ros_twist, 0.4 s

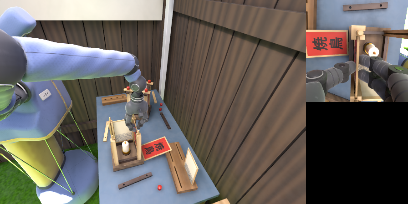R 676 -189 1020, -5 -2 -100, -96 -26 6, 2, tips 0 -13 177, 15 11 179, -15 12 178. Base. Camera 735 -776 1626, 4 80 -60, 100 -1 5

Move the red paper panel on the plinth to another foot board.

twist: {linear: {x: 0.000, y: 0.000, z: 0.000}, angular: {x: 0.00, y: 0.00, z: 0.00}}
gripper: {position: 0.017}
thumb: {thumb_x: 0.000, thumb_y: -0.020, thumb_z: 0.001}
index: {index_x: 0.000, index_y: 0.022, index_z: 0.000}
middle: {middle_x: 0.000, middle_y: 0.019, middle_z: 0.000}
cmd_vel: {linear: {x: 0.000, y: 0.000}, angular: {z: 0.000}}
